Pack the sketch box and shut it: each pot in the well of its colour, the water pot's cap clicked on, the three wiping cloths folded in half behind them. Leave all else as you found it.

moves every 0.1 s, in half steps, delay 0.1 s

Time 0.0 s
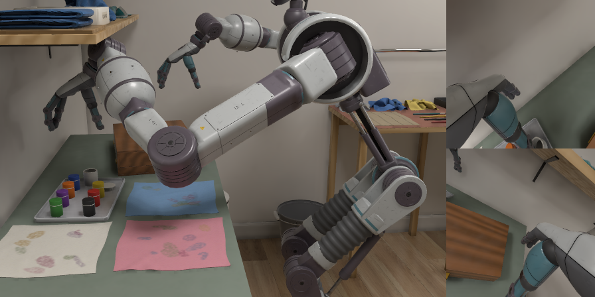C517 R457583739499600500400499507119t521486652i530630654m506630655e575550804 L389594617500600500600500493119t522514652i530370654m506370654e472592529

hold
B498498501
B491493505
B482486511
B473478516
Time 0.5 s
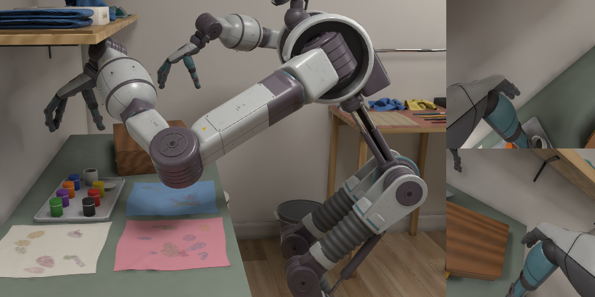C517 R458583739500600500400500506119t521486652i530630654m506630655e576550806 L392595616501600500600499494119t522514652i530370654m506370654e477592530

B465471520
B459467524
B456464526
B455463527
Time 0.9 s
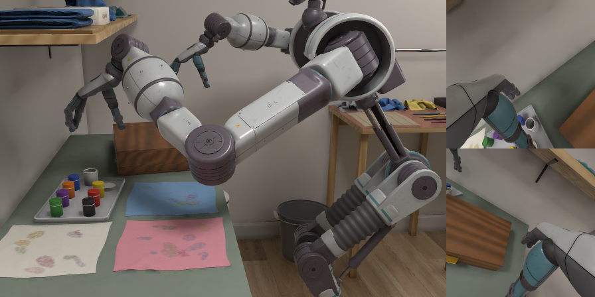C517 R468583743499600500400499499119t521486652i530630654m506630655e581549817 L411594615500600500600500501119t522514652i530370654m506370654e500592534

B456463526
B459466525
B464470522
B470476518
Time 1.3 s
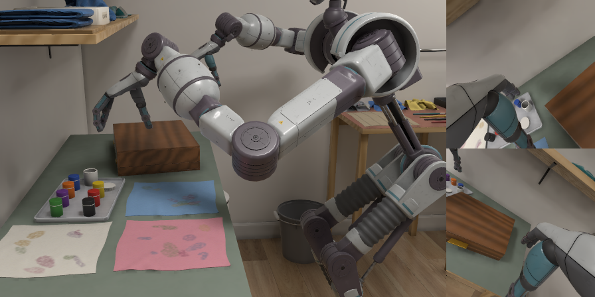C517 R479583747499600500400499492119t521486652i530630654m506630655e586550828 L430594616500600500600500508119t522514652i530370654m506370654e525592541

B478482513
B487489508
hold
hold
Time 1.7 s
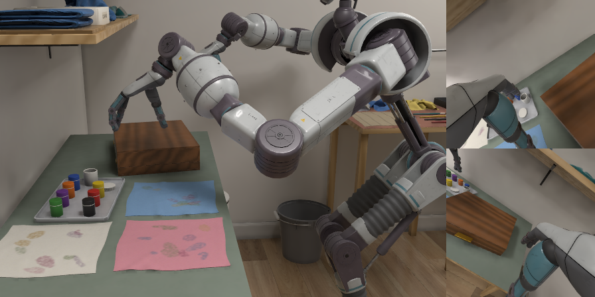C517 R482583749499600500401499490119t521486652i530630654m506630655e588550833 L438594617500600500599500510119t522514652i530370654m506370654e534592544

hold
hold
hold
hold
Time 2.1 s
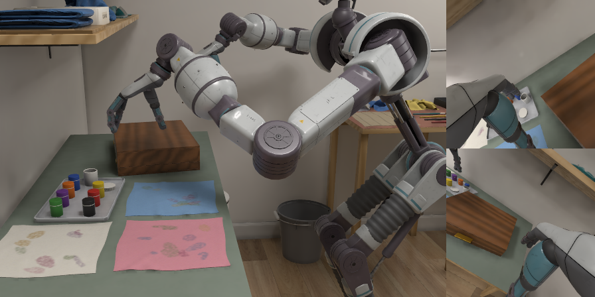C517 R482583748499600500401499490119t521486652i530630654m506630655e587550833 L437594616500600500599500510119t522514652i530370654m506370654e533592544

hold
hold
hold
Ri499500500m500495500
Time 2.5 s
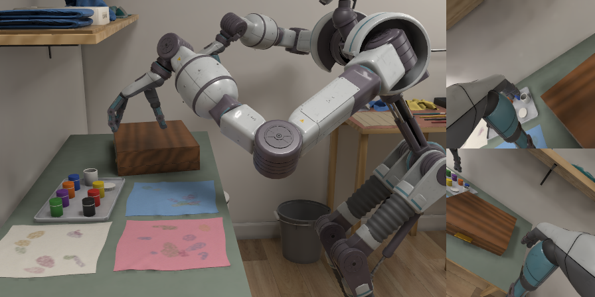C517 R482583748499600500401499490119t521486652i530630654m506630655e587550833 L437594616500600500599500510119t522514652i530370654m506370654e533592544

Ri496500500m500471496
Ri494500499m501438475
Ri493500499m502437452
Rm502460448
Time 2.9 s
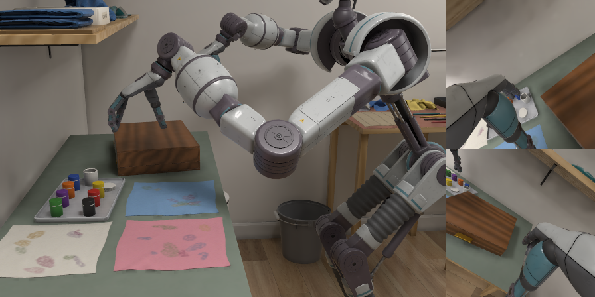C517 R482583748499600500401499490093t521486652i524629653m507570630e587550833 L437594616500600500599500510119t522514652i530370654m506370654e533592544

Rm502485468
Rm501496489
Rm501498493
Rm500499495
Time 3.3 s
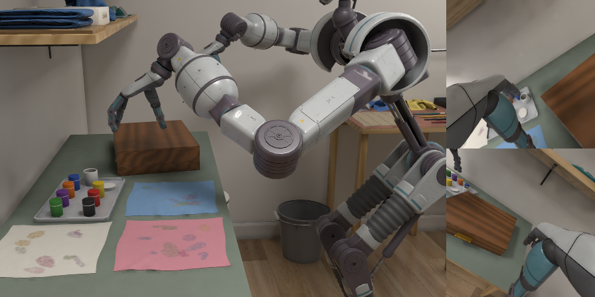C517 R482583748499600500401499490086t521486652i522630653m509555597e587550833 L437594616500600500599500510119t522514652i530370654m506370654e533592544

hold
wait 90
R500502500 L500502500
Re502494500 Le506494499
R500502500e504488501 L500502500e510488500
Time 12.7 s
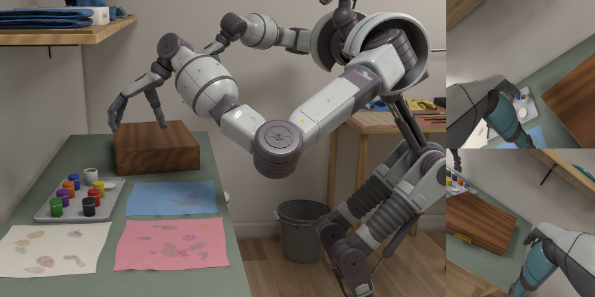C517 R482583748499600500401499490085t521486652i522630653m508554593e588550833 L437594616500600500599500510119t522514652i530370654m506370654e534592544

Re504482501 L500500500e512482498
Re506482499 L502506500e514484498
Re506476499 Le516480499
R500502500e506470499 Le518476499
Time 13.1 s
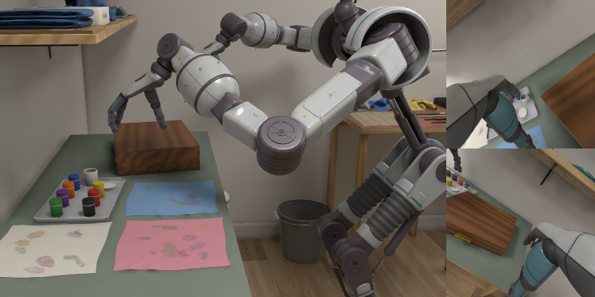C517 R482583748499600500401499490085t521486652i522630653m508554593e589545833 L437594616500600500599500510119t522514652i530370654m506370654e536588544

Re508464499 L500504498e519472497
Re506462501 Le520472499
Re506462499 Le520470499
Re506472499 Le520468501
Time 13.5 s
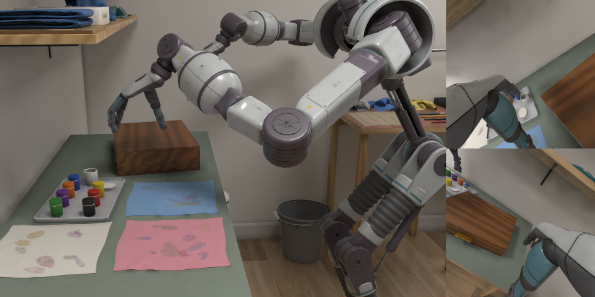C517 R482583748499600500401499490085t521486652i522629653m508554593e590537833 L437595616500600500599500510119t522514652i530370654m506370654e540582544

Re507486497 Le520466501
Re507498495 L500500500e520464501
R500500500e507502493 L500500500e520464503
Re507502493 Le518468503
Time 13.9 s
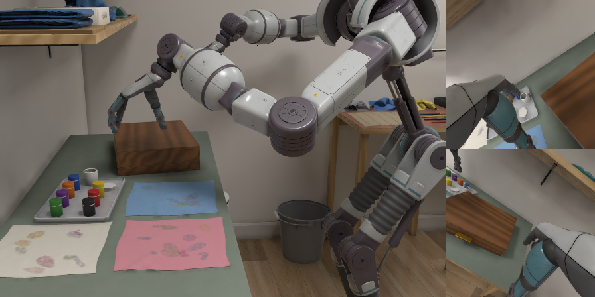C517 R482583748499600500401499490085t521486652i522629653m508554593e591536832 L437595616500600500599500510119t522514652i530370654m506370654e544575544

R502498500e507500493 L500498500e515472505
R500498500e505498495 Le512480502
R500496500e503498496 L500496500
R500498500 L500500500
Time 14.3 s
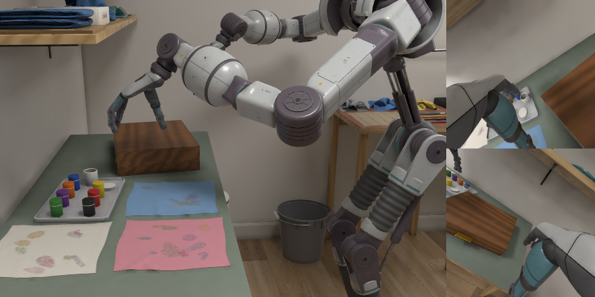C517 R482583748500600500401500490085t521486652i522629653m508554593e592536831 L437594616500600500599500510119t522514652i530370654m506370654e547570545

hold
R500498500
L500496500
hold
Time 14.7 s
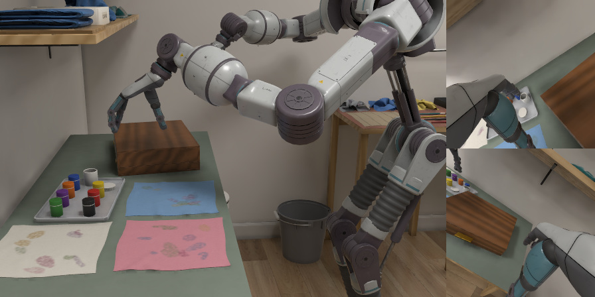C517 R482583748500600500401500490085t521486652i522629653m508554593e592536831 L437594616500600500599500510119t522514652i530370654m506370654e547570545

hold
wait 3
R501500496498502502500
R499504494498504502500
R500508488495508505500
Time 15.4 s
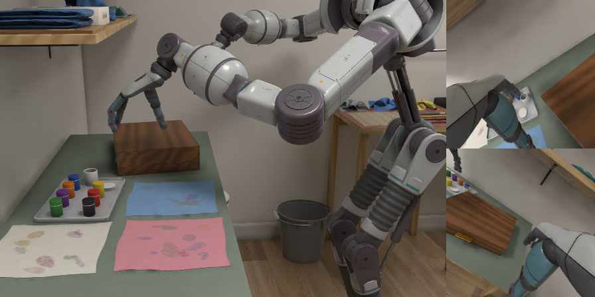C517 R482583748499600499400499491085t521486652i522629653m508554593e592536831 L437594616500600500599500510119t522514652i530370654m506370654e547570545

R501512482491514507500
R504516474487520508500
R503518468484522510500
R504522466484524512500
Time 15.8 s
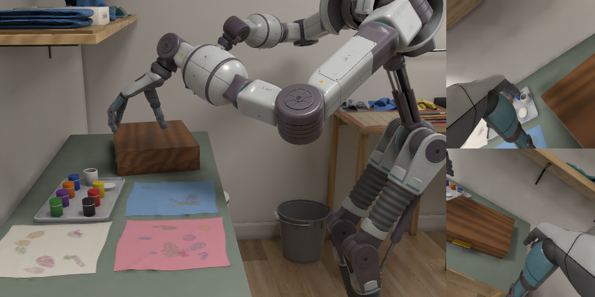C517 R482586743494600492400494502085t521486652i522629653m508554593e594544829 L437594616500600500599500510119t522514652i530370654m506370654e547570545

R502524466486526512500
R504526464484526512500
R504524464484524512500
R504524464484524514500
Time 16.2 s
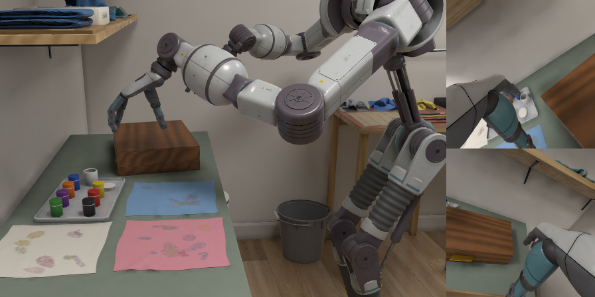C517 R482591736484597483403488521085t521486652i522629653m508554593e596561823 L437594616500600500599500510119t522514652i530370654m506370654e547570545

R504524464484526514500
R502524464484526512500
R502522464484526512500
R502524464484524512500e518580442
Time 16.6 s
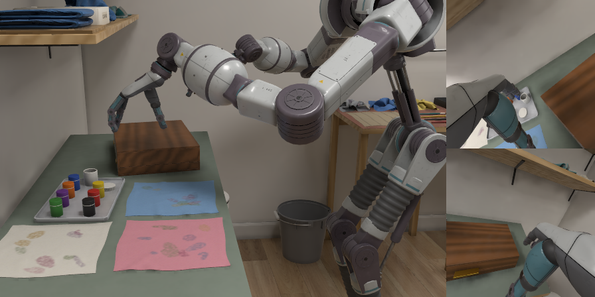C517 R482596729472593476410483539085t521486652i522629653m508554593e599579813 L437594616500600500599500510119t522514652i530370654m506370654e547570545

R504526466484526512500e520576440
R504526466486526512500
R504526466484526512500t500502501i500498501
R500526465484524512500i500499501
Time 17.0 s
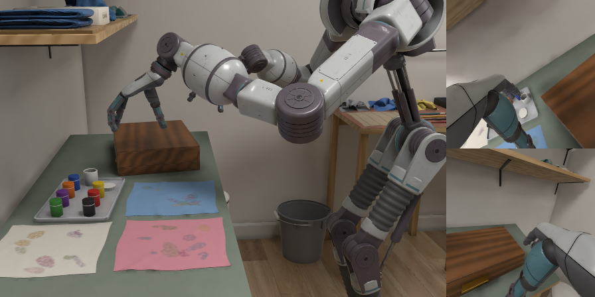C517 R483601722460587472420482557085t521486652i522629653m508554593e604595800 L437594616500600500599500510119t522514652i530370654m506370654e547570545

R500528465484526512500t500503501i500497501
R500530464484526512500
R502530462484526514500t500502500i500499500
R500530462484526514500t500502500i500499500e528556417
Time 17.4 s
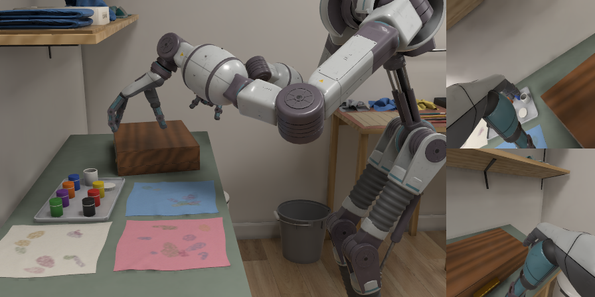C517 R482606714448580470433484572080t521489653i522624655m508554593e609609783 L437594616500600500599500510119t522514652i530370654m506370654e547570545

R500530464484526512500t500506501i500495501m500500498
R500530465484526512500t500502500i500502499m500500499
R500530465484526512500t500505501i500502499
R500530465484526512500t500512502i500496501m500500498
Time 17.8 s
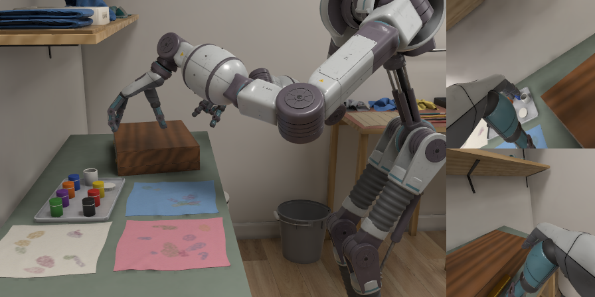C517 R482612707436572472449488585071t522494653i522616657m508554592e615619766 L437594616500600500599500510119t522514652i530370654m506370654e547570545

R498528465484524512500t500502500i499505498m500500501
R498530465484524512500t500501499i499505498e519528420
R497528467484524512500t500499499e517524424
R499524471486522510500i500504498e513518431
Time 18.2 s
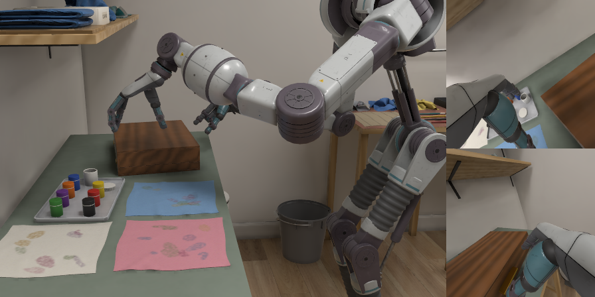C517 R481618700426563476465495593066t522498654i521615657m508554593e619625749 L437594616500600500599500510119t522514652i530370654m506370654e547570545

R500520478490518509500t500502500i500505498
R501514484493512505500i500505498
R500510490495506503500t500504500i500505499m500500499
Rt500512501i500496501m500500496
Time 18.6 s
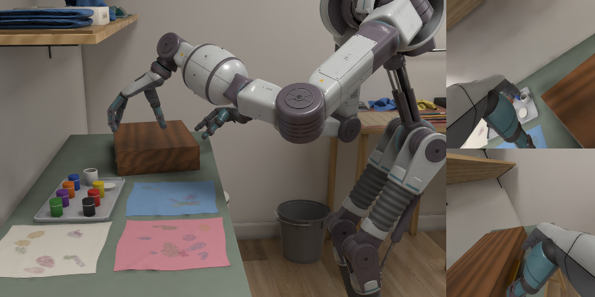C517 R481621696421558480476500597063t522501654i522614657m508554593e621627740 L437594616500600500599500510119t522514652i530370654m506370654e547570545

Rt500499500i500507498m500500501
Ri500505498m500500501
Ri500507497m500500502
Ri500505498
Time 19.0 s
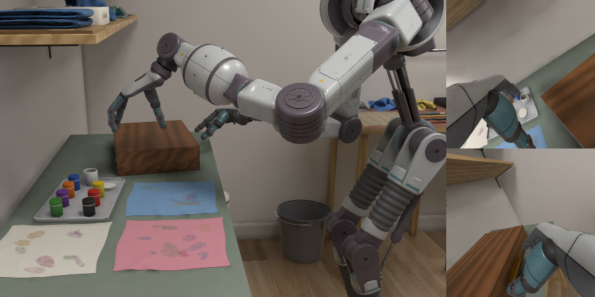C517 R481621696420557480476500597062t522502654i522614657m508554593e622627740 L437594616500600500599500510119t522514652i530370654m506370654e547570545

Ri500505498
Ri500505498
Rt500506500i500503499
Rt500516501i500493501m500500496
Rt501526500i501482502
Rt499494499i499511497m500500501
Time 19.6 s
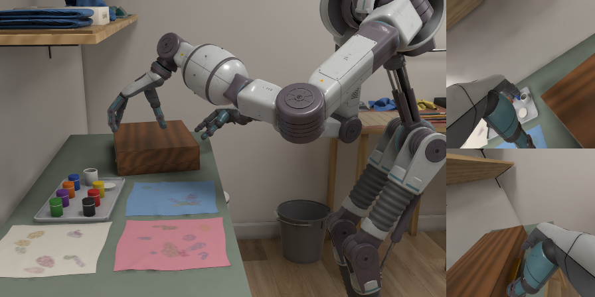C517 R481621696420557480476500597050t522510654i522607658m508554590e622627740 L437594616500600500599500510119t522514652i530370654m506370654e547570545

Rt500485499i499516496
Ri499517496
R498502500t500494499i499508497
R494506499i500506498
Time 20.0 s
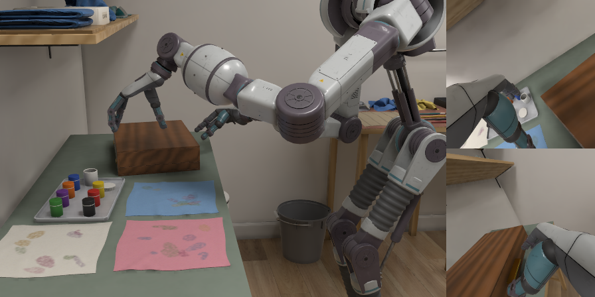C517 R481621696420557480476500597062t522501653i522613657m508554593e621627740 L437594616500600500599500510119t522514652i530370654m506370654e547570545

R490510496t500502500i500504498
R488514496t500507501m500500499
R487518496t500514501i500497500m500500496
R485518495t500501500i500509498m500500501
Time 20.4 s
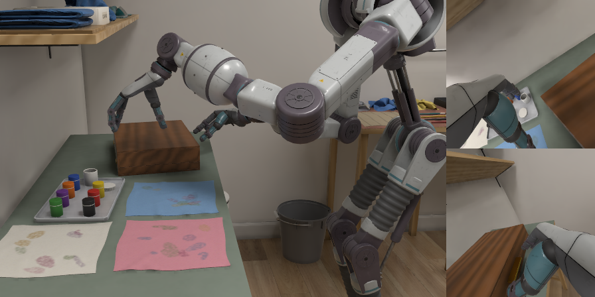C517 R479624695420557480476500597058t521505654i522612657m508554592e620627739 L437594616500600500599500510119t522514652i530370654m506370654e547570545

R485518495i500507497m500500502
R487514496500502500500t500494499i499505497
R488514498i500496498
R492508499t500504500i500501500e489500502
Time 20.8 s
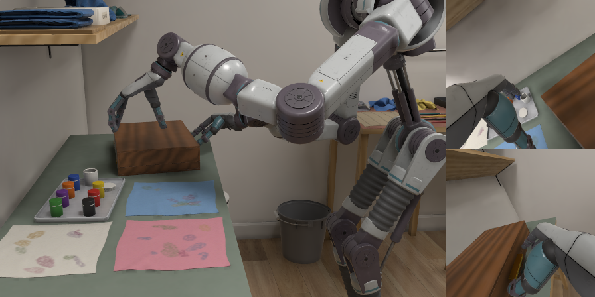C517 R476627694420557481477500597059t521505653i521615655m508554593e619628737 L437594616500600500599500510119t522514652i530370654m506370654e547570545

R494506499t500512500i500493501m500500497
Rt500499500i500498500m500500499
Ri500499499m500500501
Rt500499500i500504499m500500502
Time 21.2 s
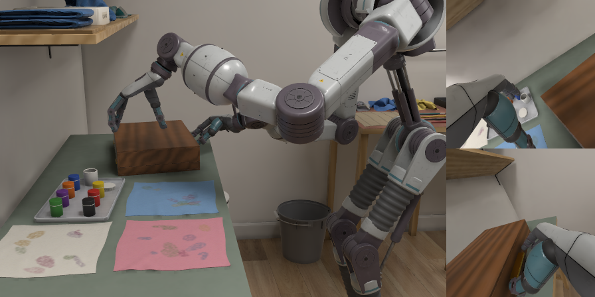C517 R475628694420557481477500597053t521509653i522610655m508554591e618628738 L437594616500600500599500510119t522514652i530370654m506370654e547570545

Rt500497500i500500499
Rt500501500i500499500
R500502500t500503500i500495500
R498504500t500505500i500494500
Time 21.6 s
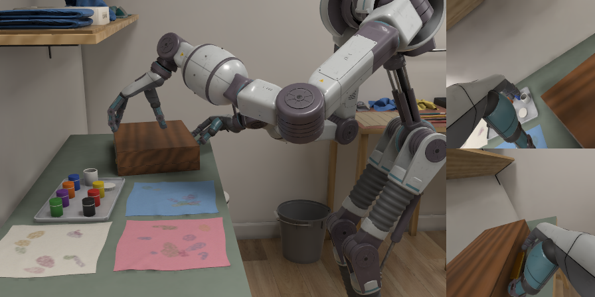C517 R475628694420557481477500597055t521508653i522611655m508554593e618628738 L437594616500600500599500510119t522514652i530370654m506370654e547570545

R498504500t500505500
R500502500t500504500i500495500
Rt500504500i500494500
Rt500499500i500494500
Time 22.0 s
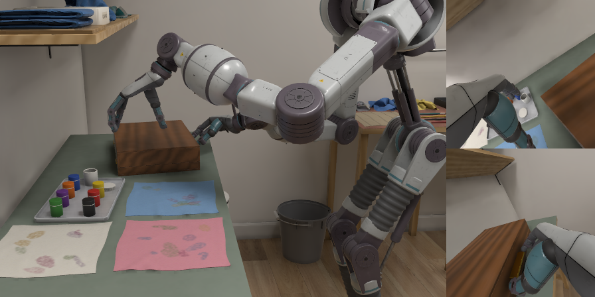C517 R474629694420557481477500597046t522512653i522603654m508554593e618628737 L437594616500600500599500510119t522514652i530370654m506370654e547570545

Ri500495500
Ri500495500
Rt500505500m500500499
Rt500516499i501487499m500500497
Rt501525498i503478497m500499496
Rt501527497i503475496m500500496
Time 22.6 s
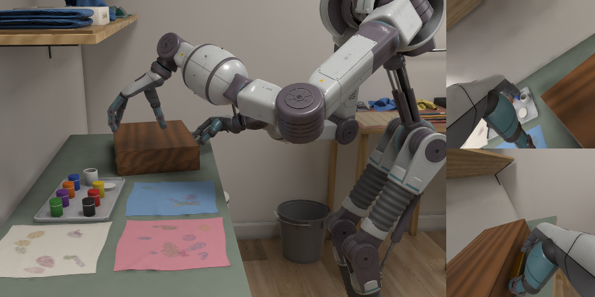C517 R474629694420557481477500597043t521513653i521598655m508554591e618628737 L437594616500600500599500510119t522514652i530370654m506370654e547570545

Rt502528496i504472495m500500496
Rm500500496
Rm500500496
Rm500500496
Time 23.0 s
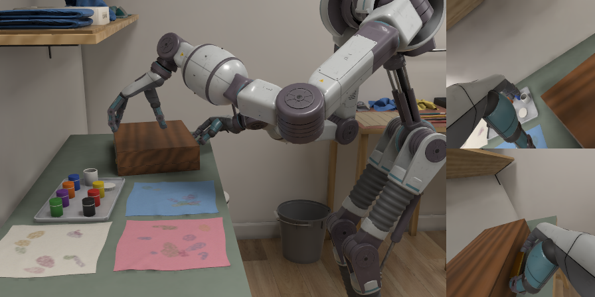C517 R475629694420557481477500597042t522514653i522598655m508554586e618628737 L437594616500600500599500510119t522514652i530370654m506370654e547570545

hold
Rm500500496
hold
hold
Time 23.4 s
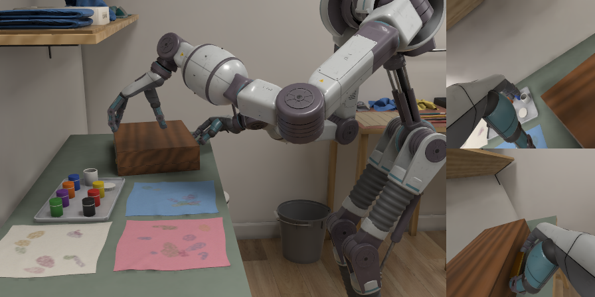C517 R475629694420557481477500597042t522514653i522598655m508554581e618628737 L437594616500600500599500510119t522514652i530370654m506370654e547570545

Rm500501498
R500498500
R500496500
R498492500
R498488500
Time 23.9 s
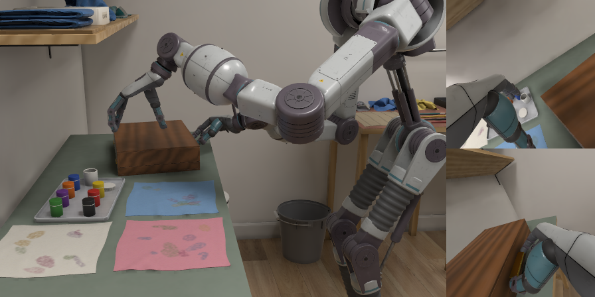C517 R474628694420557481477500597042t521514653i522598655m508555579e618628737 L437594616500600500599500510119t522514652i530370654m506370654e547570545

R498486500
R498486502
R498488502
R498488500
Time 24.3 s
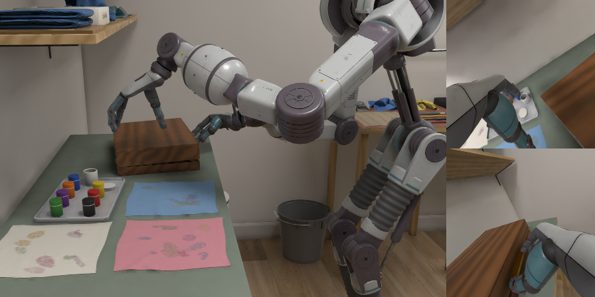C517 R474626694420557481477500597042t521514653i522598655m508555579e617628737 L437594616500600500599500510119t522514652i530370654m506370654e547570545

R498488500500500502500
R498486500
R498486500
R498486500
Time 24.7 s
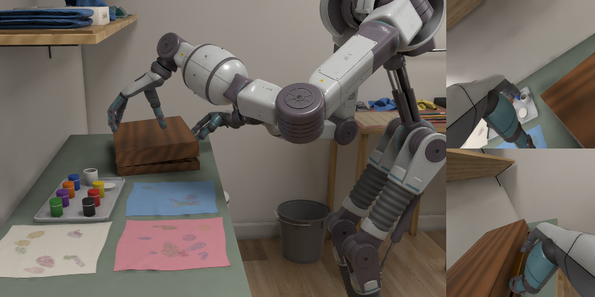C517 R474623694420557481477500597042t521514653i522598655m508555579e616628736 L437594616500600500599500510119t522514652i530370654m506370654e547570545

R498488500500498502500
R498488500e492500509
R498488500e493500507
R498488500e493500503
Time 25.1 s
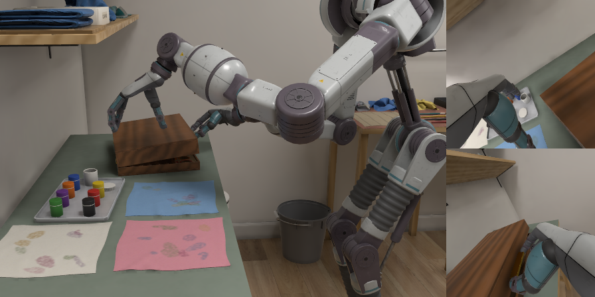C517 R474621694420556480476500597042t521514653i522598655m508555579e615628737 L437594616500600500599500510119t522514652i530370654m506370654e547570545

R498488500500500502500
hold
R500496500
hold
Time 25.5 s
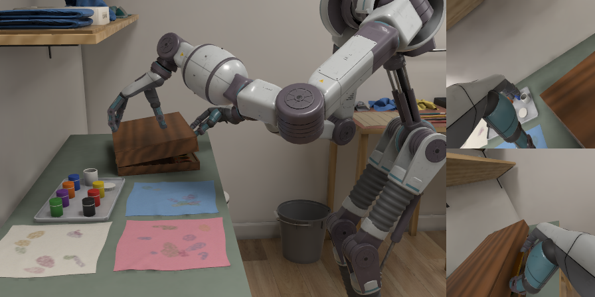C517 R473619694419556480477500597042t521514653i522598655m508555579e615628736 L437594616500600500599500510119t522514652i530370654m506370654e547570545

hold
R498494500
R498488500
R496480499500500502500e489498504
R494472499499500504500e477496518
